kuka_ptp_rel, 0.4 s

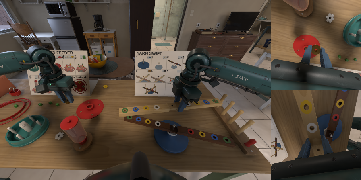R joints 86 46 -79 112 -90 98 -34, 421 -174 1014, 0 1 -100, -99 -16 0, 31. L joints 111 65 -111 104 -82 87 38, 439 334 1010, -1 0 -100, 0 100 0, 25. Torso joints 414. Base. Camera 114 4 1352, 77 3 -64, 4 -100 0

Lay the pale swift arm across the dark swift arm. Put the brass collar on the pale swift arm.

R: PTP_REL {A1 -0.02, A2 -0.03, A3 -0.02, A4 -0.11, A5 -0.01, A6 -0.02, A7 -0.08}
R: GRIP(0.4)
L: PTP_REL {A1 -0.04, A2 -0.09, A3 -0.01, A4 -0.11, A5 0.02, A6 -0.02, A7 -0.03}
L: GRIP(0.0)
SET_base({forward -33.3, left 8.4, turn_left 0.37})
